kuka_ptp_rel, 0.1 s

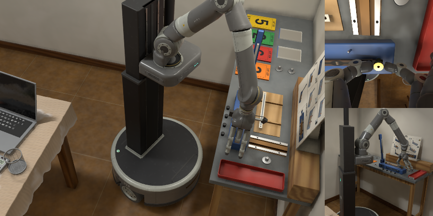R joints -17 34 -29 117 18 41 28, 529 -62 71, -1 0 -100, 34 -94 0, 22, tips 0 -24 158, 30 119 162, 0 21 160, -30 119 162. Torso joints 783. Base. Camera 921 -1196 1495, -40 54 -74, 79 61 2

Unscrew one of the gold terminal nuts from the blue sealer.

PTP_REL {A1 -3.03, A2 1.46, A3 -3.66, A4 -0.28, A5 2.89, A6 1.66, A7 9.85}
GRIP(21.9)
